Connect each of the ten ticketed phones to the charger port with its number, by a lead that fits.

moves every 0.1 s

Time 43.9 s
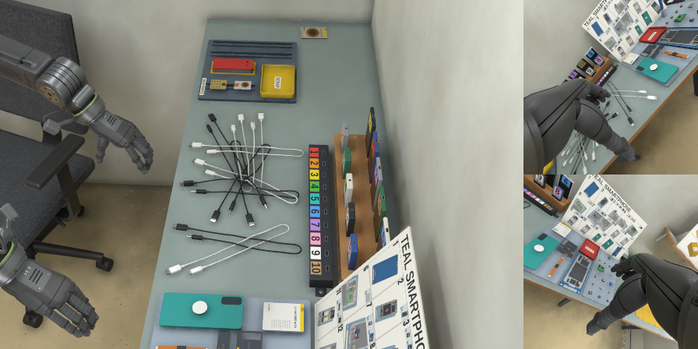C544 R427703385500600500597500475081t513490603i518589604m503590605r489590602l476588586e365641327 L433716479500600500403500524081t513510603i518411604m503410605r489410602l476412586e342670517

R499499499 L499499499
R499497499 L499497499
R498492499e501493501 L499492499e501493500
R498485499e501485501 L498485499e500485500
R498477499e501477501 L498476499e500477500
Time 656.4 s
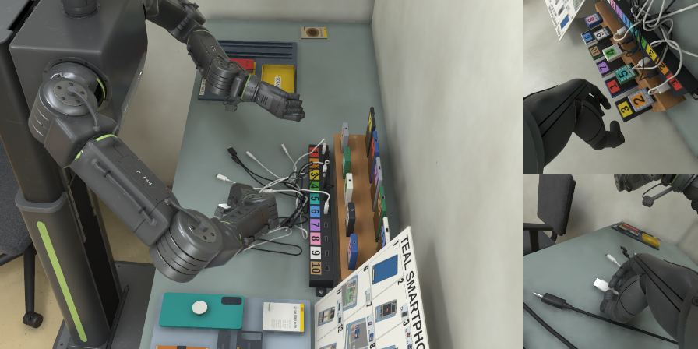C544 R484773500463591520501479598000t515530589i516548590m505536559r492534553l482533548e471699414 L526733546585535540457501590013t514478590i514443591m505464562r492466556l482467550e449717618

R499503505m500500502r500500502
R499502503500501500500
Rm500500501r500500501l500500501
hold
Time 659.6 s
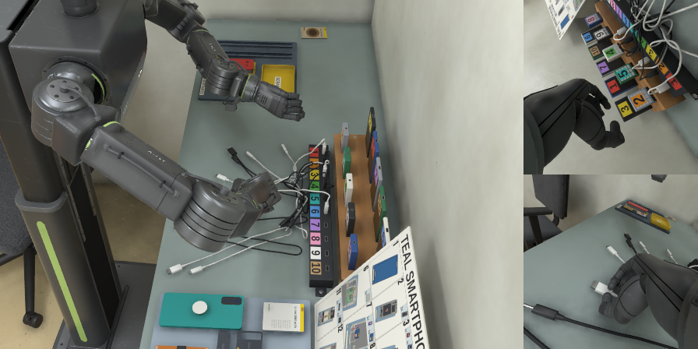C544 R484774502463593501503500600001t515526591i517543588m505536562r492534555l482533550e481690423 L526733546585535540457501590013t514478590i514443591m505464562r492466556l482467550e450717618

Rr500500497
Rm500500497l501501498
Rm500500497r500500498
hold
Rm500500497r500500498l500500498
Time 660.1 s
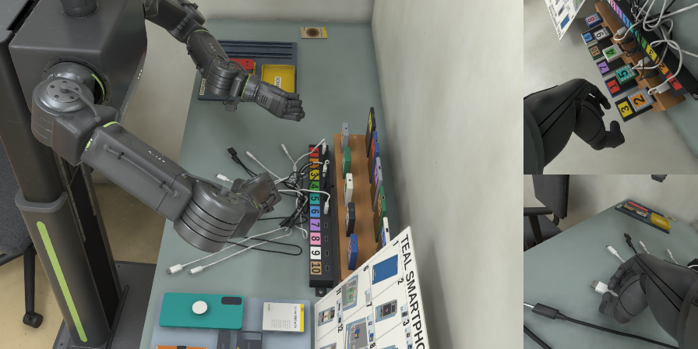C544 R484774502463593501503500600000t515527591i517542587m505536557r492534552l483534547e481690422 L526733546585535540457501590013t514478590i514443591m505464562r492466556l482467550e450717618

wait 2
Rt500506497i499501503r500500499
R497504498t500504498i499505503m500500503r500500501l500500501
Rt499500499i498509504m500500505r500500502l500500503
Rt500499499i498510504m500500507r499501504
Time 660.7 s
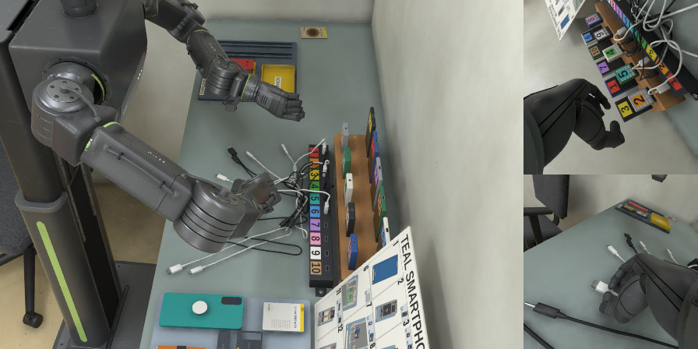C544 R484774502463593501503500600000t515528591i517543587m505536557r492534551l482533546e481690422 L526733546585535540457501590013t514478590i514443591m505464562r492466556l482467550e450717618

Ri498510506
Ri498510506m500500502r500500503l500500501
Ri498510507m500500501l500500501
Ri497510507l500500501
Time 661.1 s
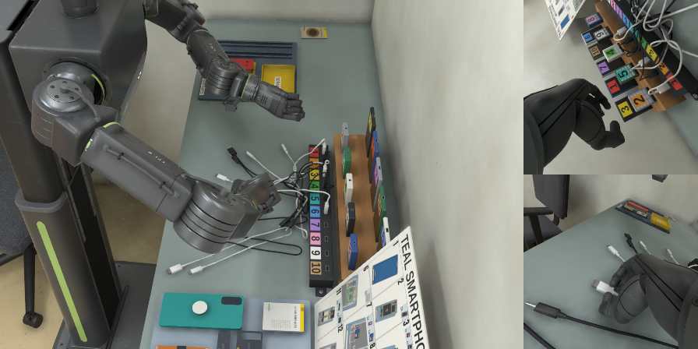C544 R484774502463593501503500600004t515527590i516549587m505536562r492534555l482533548e481690422 L526733546585535540457501590013t514478590i514443591m505464562r492466556l482467550e450717618

Ri497510507l500500501
Ri497511508
Ri497510508
Ri499502502
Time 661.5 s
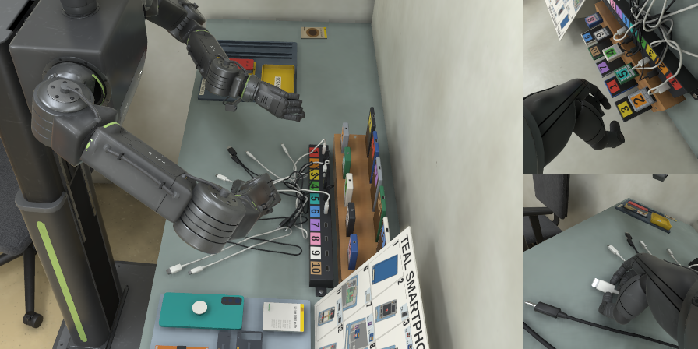C544 R484774502463593501503500600007t515526590i514556593m505536563r492534555l482533549e481691422 L526733546585535540457501590013t514478590i514443591m505464562r492466556l482467550e450717618

Ri500501502
hold
Ri500500501
hold
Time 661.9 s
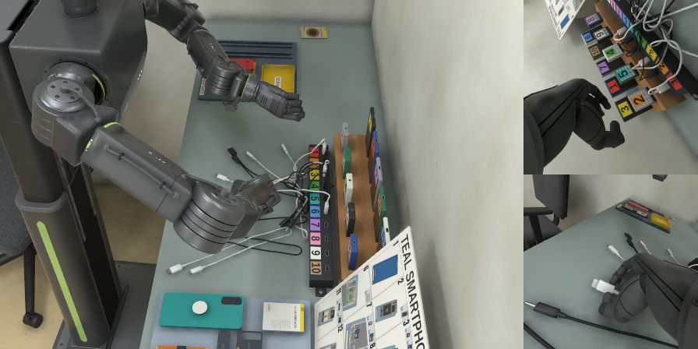C544 R484774502463593501503500600007t515526590i515555593m505536563r492534555l482533549e481691422 L526733546585535540457501590013t514478590i514443591m505464562r492466556l482467550e450717618

Ri499500501
Ri500499501
hold
R499501499503499500500t500499500i499500500
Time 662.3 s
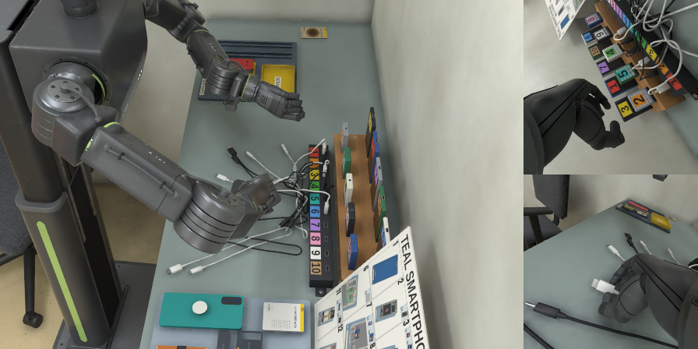C544 R484775502463593501503500600007t515526590i515554593m505536563r492534555l482533549e481691422 L526733546585535540457501590013t514478590i514443591m505464562r492466556l482467550e449717618

R498498498510498500500
R498497497514497500500t500503501i501495500
R499496498512498500500i501494499
Rt500504500i501494499
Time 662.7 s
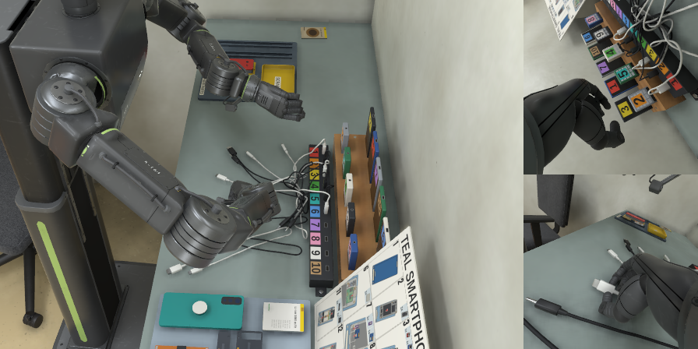C544 R484774502463592509501490600005t515527591i515552593m505536563r492534555l482533549e476696418 L526733546585535540457501590013t514478590i514443591m505464562r492466556l482467550e450717618

R499499500t500503500i501494499
R499500500501500500500t500499499i500498499
R499500500t500502498i500496498m500500498r500500498l500500499
R499499500t500504498i500496498m500500497l500500498
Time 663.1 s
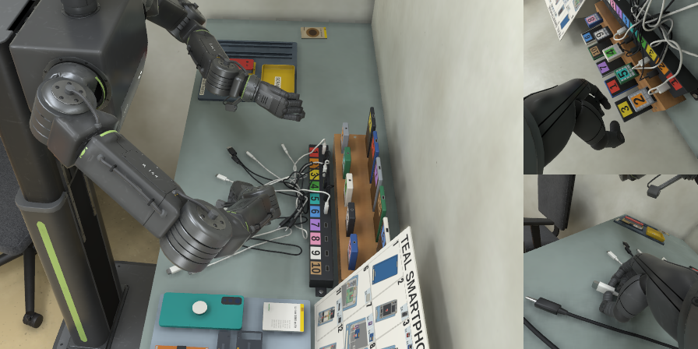C544 R484774502463592513501487599001t515528591i516547592m505536562r492534555l482533549e475697418 L526733546585535540457501590013t514478590i514443591m505464562r492466556l482467550e449717618

R499498500500499500500i501496498r500500497l501500498
R499497500500498500500m500500497l501500498
R499498500500497500500i501496498m500500497r500500498l501500498
R499498500499497499500r500500498
